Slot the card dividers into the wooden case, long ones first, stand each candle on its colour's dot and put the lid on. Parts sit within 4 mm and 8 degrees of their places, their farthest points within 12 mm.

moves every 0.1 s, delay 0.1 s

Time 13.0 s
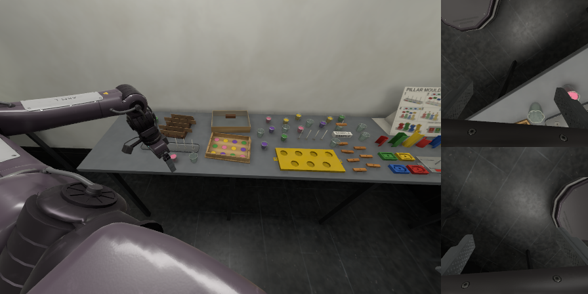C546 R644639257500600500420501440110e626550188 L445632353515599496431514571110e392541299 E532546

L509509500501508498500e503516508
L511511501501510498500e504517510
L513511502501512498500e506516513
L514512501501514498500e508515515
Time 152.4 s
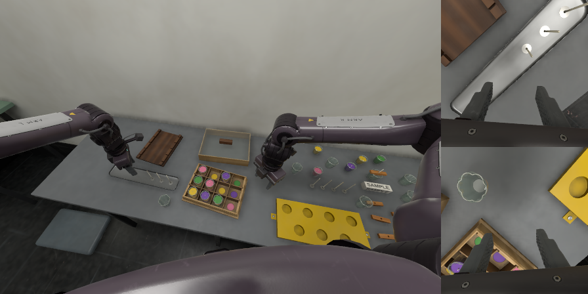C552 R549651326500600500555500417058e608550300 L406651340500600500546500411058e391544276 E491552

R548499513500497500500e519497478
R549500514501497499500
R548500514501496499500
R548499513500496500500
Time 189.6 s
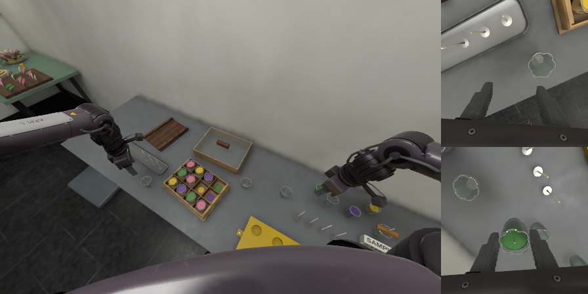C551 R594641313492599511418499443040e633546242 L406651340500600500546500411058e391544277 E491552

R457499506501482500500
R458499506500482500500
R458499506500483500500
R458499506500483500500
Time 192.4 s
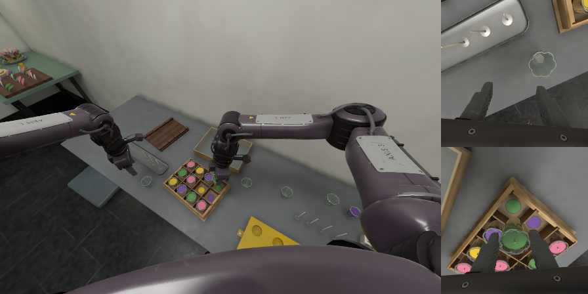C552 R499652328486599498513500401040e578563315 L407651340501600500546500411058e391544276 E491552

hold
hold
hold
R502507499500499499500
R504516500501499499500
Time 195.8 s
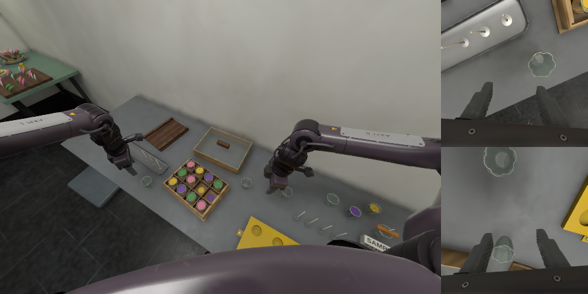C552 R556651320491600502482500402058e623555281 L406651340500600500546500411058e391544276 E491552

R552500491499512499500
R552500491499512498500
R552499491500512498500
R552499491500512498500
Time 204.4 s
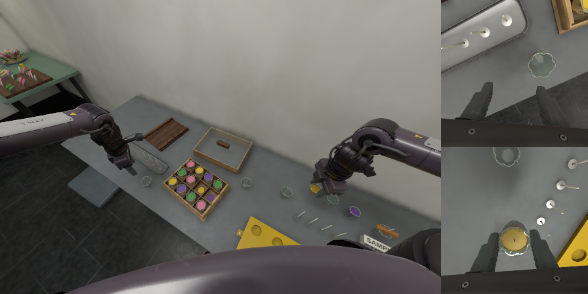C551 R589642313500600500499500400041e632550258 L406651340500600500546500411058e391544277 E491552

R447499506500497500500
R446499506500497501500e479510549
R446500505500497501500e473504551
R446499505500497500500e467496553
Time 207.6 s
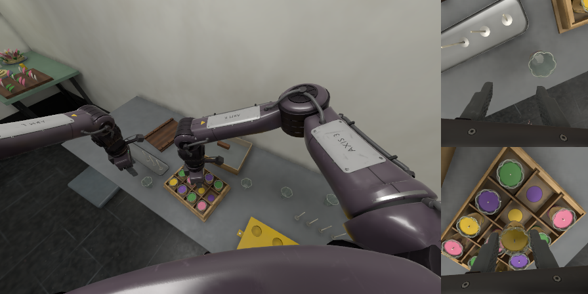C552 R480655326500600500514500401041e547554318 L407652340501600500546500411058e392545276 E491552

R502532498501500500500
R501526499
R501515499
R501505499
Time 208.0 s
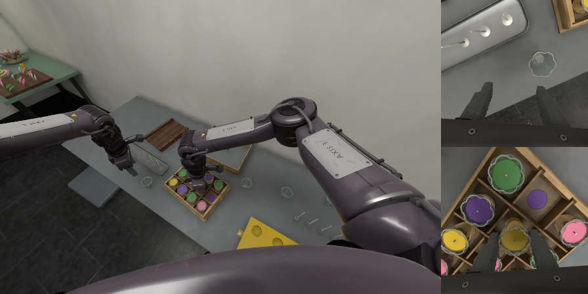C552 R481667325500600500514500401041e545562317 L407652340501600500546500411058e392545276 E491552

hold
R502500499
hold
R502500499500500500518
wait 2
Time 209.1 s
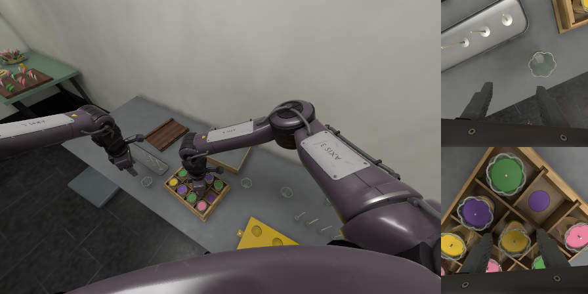C552 R481669326500600501514501401059e545563317 L407652340501600500546500411058e392545276 E491552

R502483499
R506473499
R511466498e514477504
R525470495
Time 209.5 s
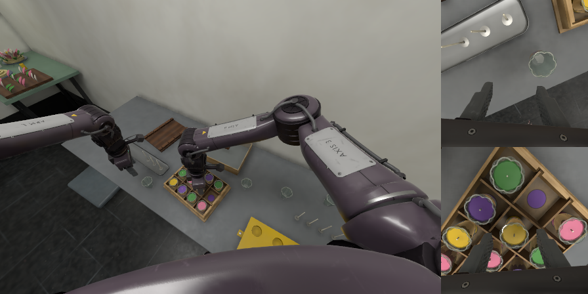C552 R481662326500600501514501401059e547559318 L407652340501600500546500411058e392545276 E491552

R541480493
R550489492
R553496492
R554499491
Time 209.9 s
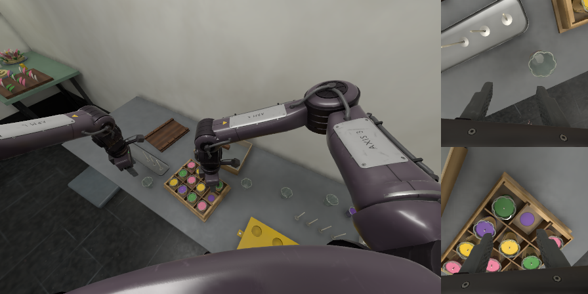C552 R497653323500600501514501401059e564552319 L407653340501600500546500411058e392545277 E491552

R554500490e546494489
R553500490e544493486
R553499491
R553499491
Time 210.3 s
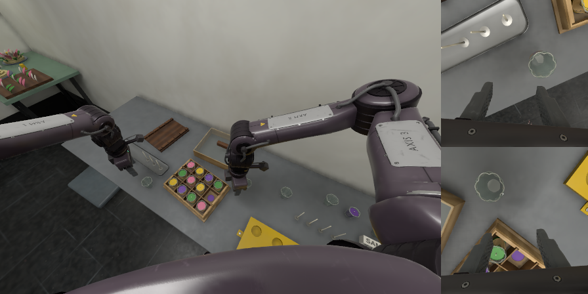C552 R520652320500600501514501401059e586549314 L407652340501600500546500411058e391545276 E491552

R554500491
R554500491
R553500491e540498464
R552500491
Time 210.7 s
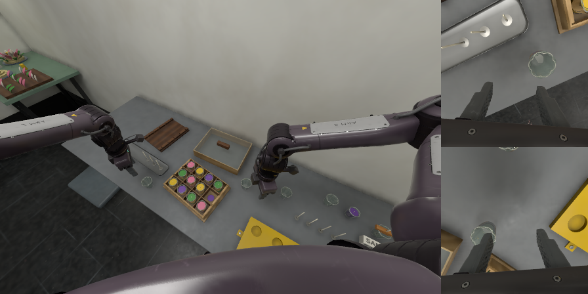C552 R544652316500600501514501401059e608548301 L407652340501600500546500411058e391545276 E491552

R552500491
R553499491499500499500
R554499491
R553499492
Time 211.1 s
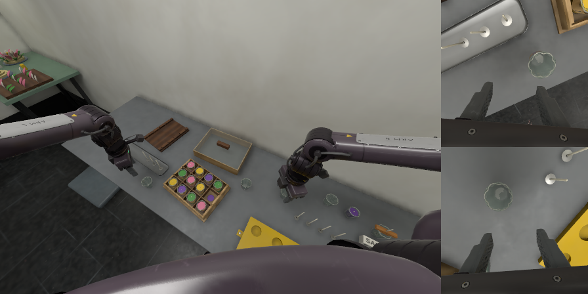C552 R570652313500600500514500401059e627550274 L406652340500600500546500411058e391545277 E491552

R553500491
R553500491
R552499490
R552499491
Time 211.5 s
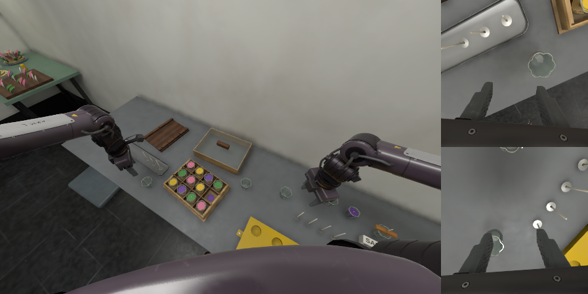C551 R591652310500600500514500401059e632553256 L406652340500600500546500411058e391545277 E491552

R552500491
R552499491
R552499491e499502479
R551502491e499503487
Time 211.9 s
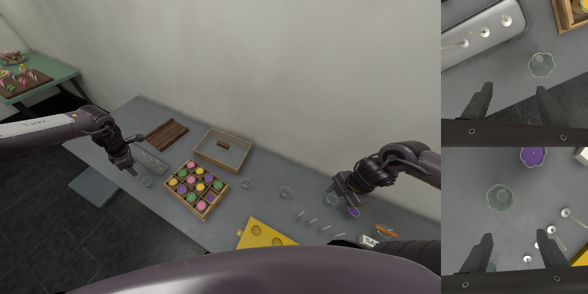C551 R615652307500600500514500401059e633554241 L406652340500600500546500411058e391545277 E491552

R549507492e499503494
R542516493
R531525495
R517525496
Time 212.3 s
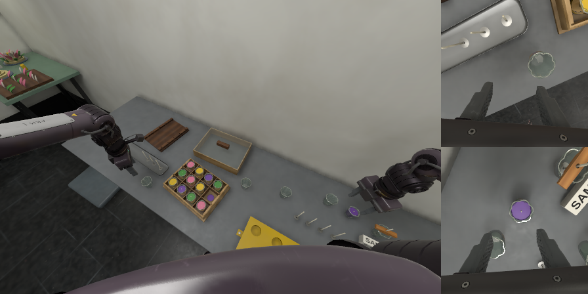C551 R638658304500600500514500401059e632554239 L406652340500600500546500411058e391545277 E491552

R506517498
R500508498
hold
hold
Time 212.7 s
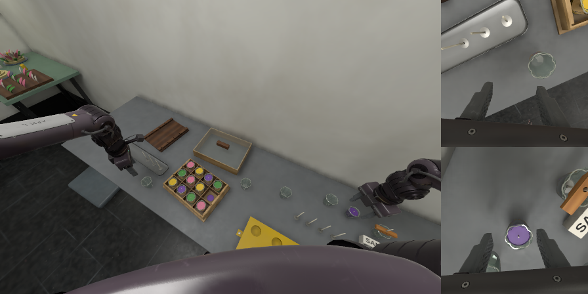C552 R641665303500600499514499401059e632554241 L406652340500600500546500411058e391545277 E491552

hold
hold
hold
hold
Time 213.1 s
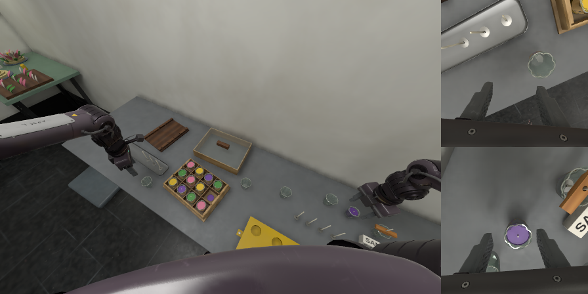C551 R641665303500600500514500401059e632554241 L406652340500600500546500411058e391545277 E491552

R497499499
hold
R499499499
hold
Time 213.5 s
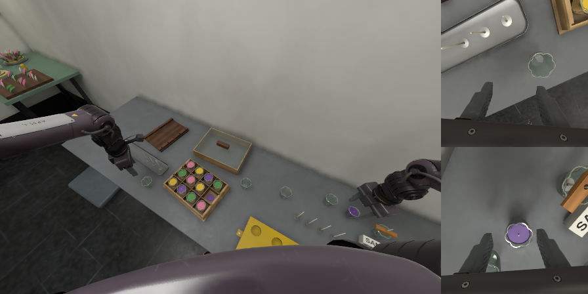C551 R641665303500600500514500401059e632554241 L406652340500600500546500411058e391545277 E491552

hold
R498504496
R497509493
R497511494e501496509
R498511498e501494515
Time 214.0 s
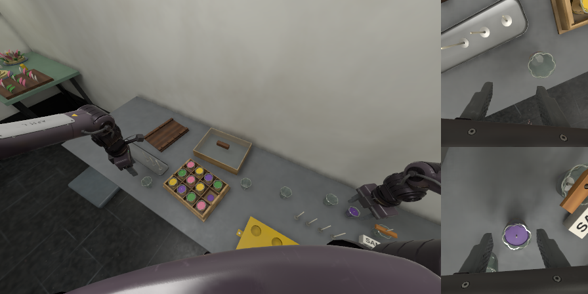C551 R640667302500600500514500401059e632554241 L406652340500600500546500411058e391545277 E491552

R499507499
hold
R499499499
hold
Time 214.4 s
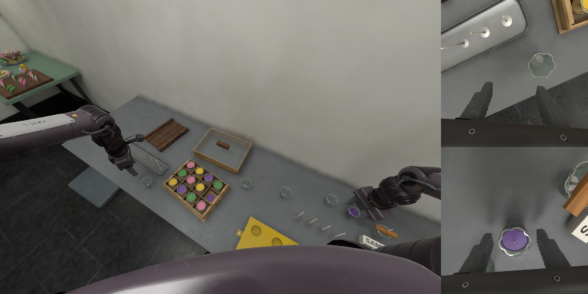C552 R640671301500600500514500401059e633552245 L406652340500600500546500411058e391545277 E491552

hold
hold
R499499500500500500477
hold
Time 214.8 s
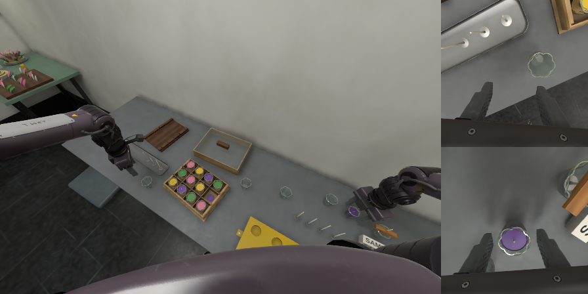C551 R640671301500600500514500401059e633552245 L406652340500600500546500411058e391545277 E491552

hold
R500499498
hold
hold
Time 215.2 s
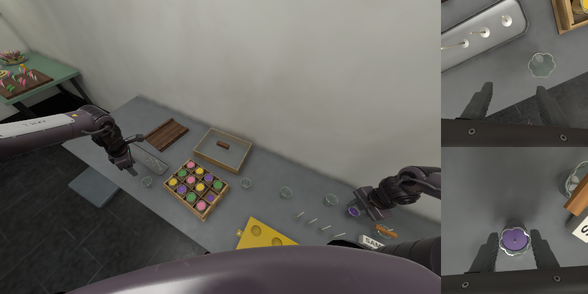C551 R640671301500600500514500401041e633552245 L406652340500600500546500411058e391545277 E491552

R499495499
R499488499500500500494
R498477499
R497464499
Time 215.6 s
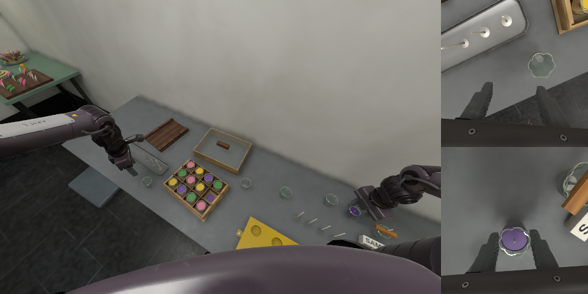C551 R640668301500600500514500401041e632552243 L406652340500600500546500411058e391545277 E491552

R492456499
R483454500
R472461502500501500500
R461473504e501494501
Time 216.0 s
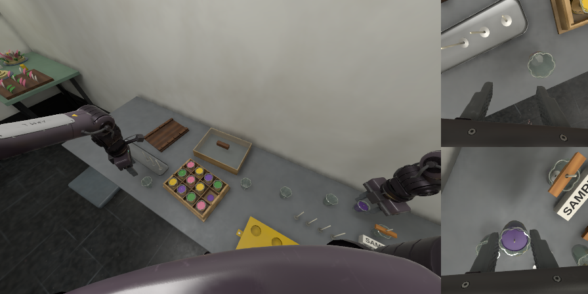C551 R636651302500600500514500401041e632551234 L406652340500600500546500411058e391545277 E491552

R453485506e502491511 Le502500502
R449495505
R448499505
R449499505
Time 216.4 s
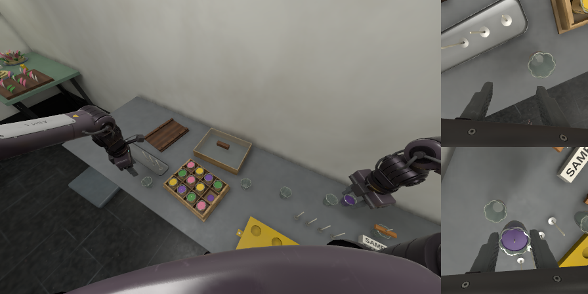C551 R617644304500600500513500401041e632549236 L406653340500600500546500411058e391545277 E491552

R449499505
R448499505
R448499505
R449499505
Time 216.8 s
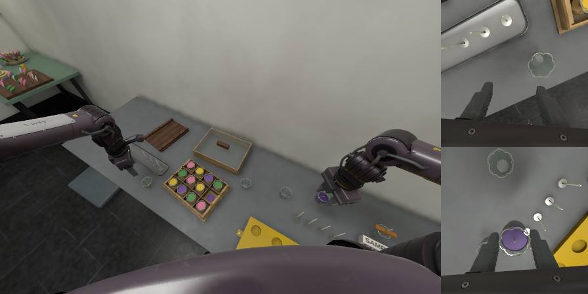C551 R594643307500600500513500401041e633550249 L406653340500600500546500411058e391545277 E491552

R449499505
R449499505
R450498505501500501500e481503552
R450498504
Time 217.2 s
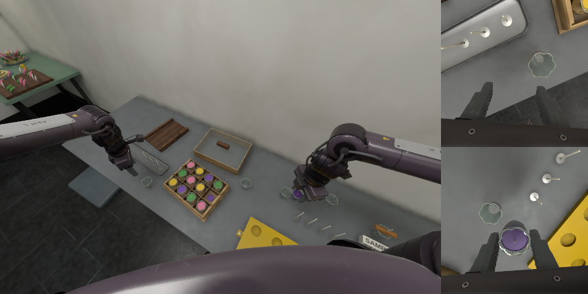C552 R571643309500600500513500401041e629552269 L406653340500600500546500411058e391545277 E491552

R450498505
R448499505e464498554
R448499505e457489553
R450499505e453486547
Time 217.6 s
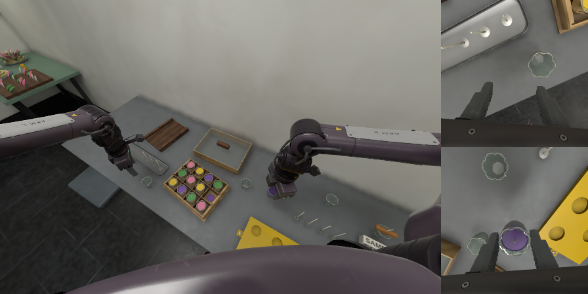C552 R546643312500600500513500401041e611550298 L406652340500600500546500411058e391545277 E491552

R450499505e451490540
R449499505e448492535
R450499504e447490529
R450499504
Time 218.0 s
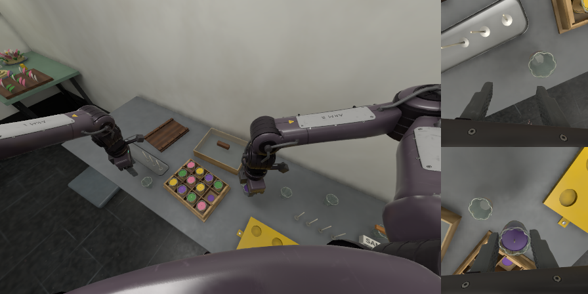C552 R526643314500600500513500401041e594548310 L407653340500600500546500411058e392545277 E491552

R450500505
R451502505
R455508504
R462516504
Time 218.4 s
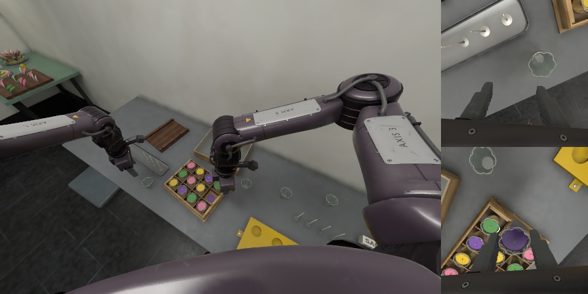C552 R504645316500600500513500401041e572548318 L407654340500600500546500411058e392545277 E491552

R475520502e469511503
R489518501
R498511500
R502504499
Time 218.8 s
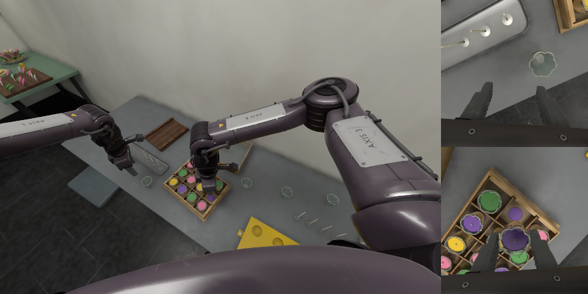C552 R492651318500600500513500401041e559551319 L407652340501600500546500411058e392544276 E491552

hold
hold
hold
hold
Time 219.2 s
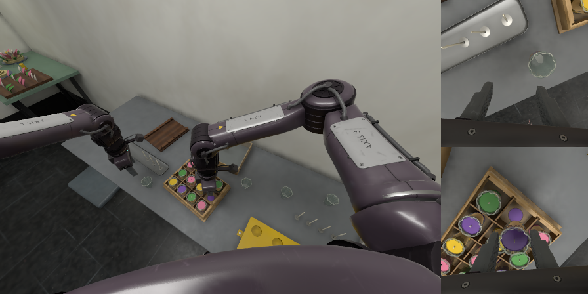C552 R491652318500600501513501401041e559552320 L407652340501600500546500411058e391545276 E491552

hold
R503499499
hold
hold
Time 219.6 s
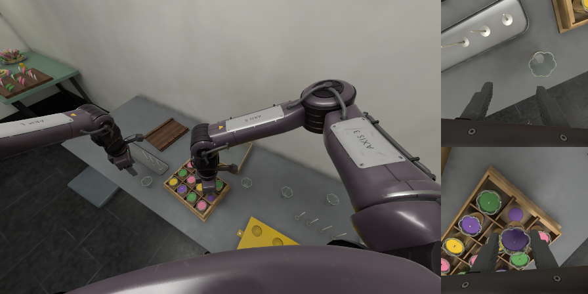C552 R492652318500600501513501401041e559552319 L407652340501600500546500411058e392545276 E491552

hold
R501508498
R500518498500499500500
R500528498
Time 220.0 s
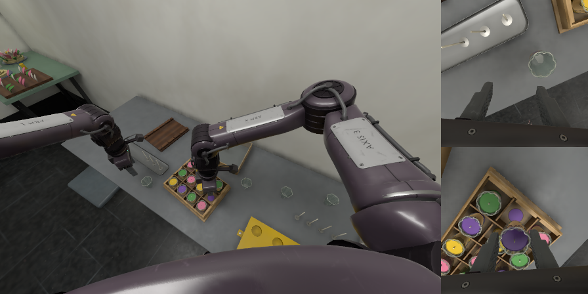C552 R492654317500600501513501401041e559553320 L407652340501600500546500411058e392545276 E491552

R501533498
R502527499500500500500
R502515499
R501506499
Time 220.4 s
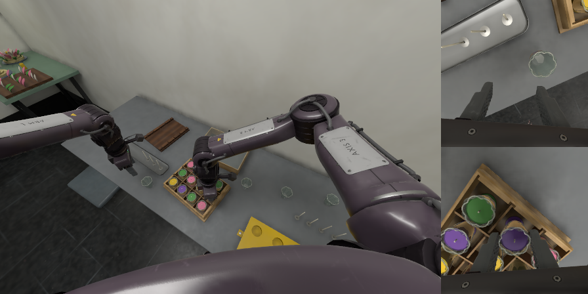C552 R492666317500600500514500401041e556561319 L407652340501600500546500411058e392545276 E491552

hold
hold
hold
R501500499500500500518
hold
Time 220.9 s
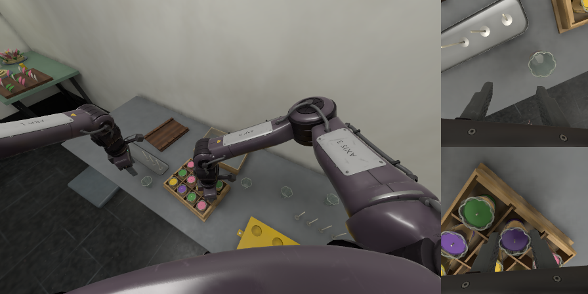C552 R492668317500600500514500401041e556562319 L407652340501600500546500411058e392545276 E491552

hold
hold
hold
hold
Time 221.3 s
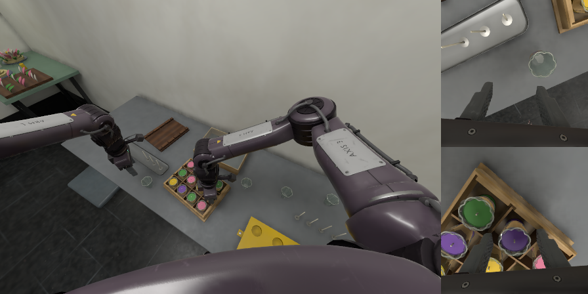C552 R492668317500600500514500401059e556562319 L407652340501600500546500411058e392545276 E491552

R501495499
R501489499
R502477500500501500500e502484502
R503463502500502500500
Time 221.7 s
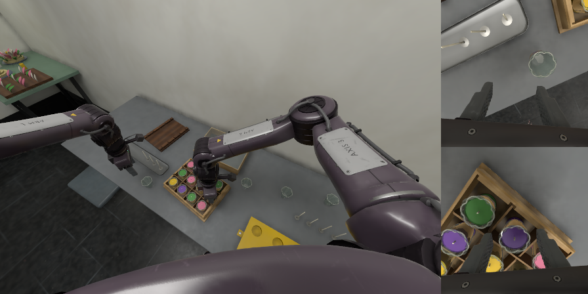C552 R492666317500600500514500401059e556560319 L407652340501600500546500411058e392545276 E491552

R507459510500504500500
R515465521500508500500
R520475530500513500500
R523486536499516500500
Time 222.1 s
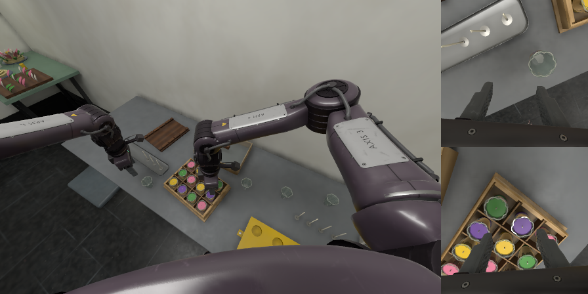C552 R495650323500600501507501400059e562551320 L407652340501600500546500411058e392545277 E491552

R524494538499517500500
R524498539500517500500 L501499499
R524500539501517500500
R525500539501517500500e504498500
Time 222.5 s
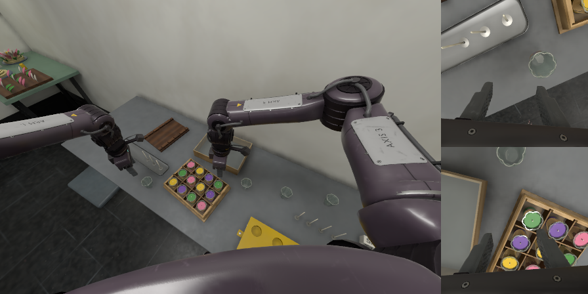C552 R504647339500600499481499402059e570550318 L407652340501600500546500411058e391545276 E491552

R525499539500517500500e500500500
R525499540500518500500e497503501
R525500539500516500500e493505501
R524499540501511500500e488502502
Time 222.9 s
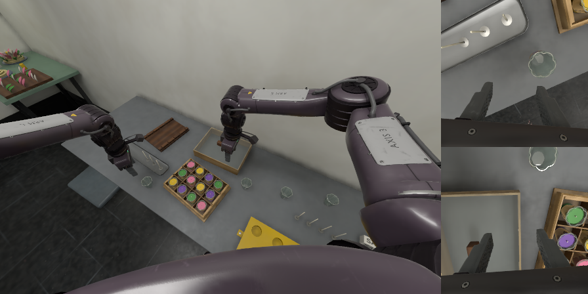C552 R515646358500600499455499411059e571549318 L407651340500600500546500411058e391544276 E491552

R521500533501507500500e486503502
R515500521
R508498511
R504499503
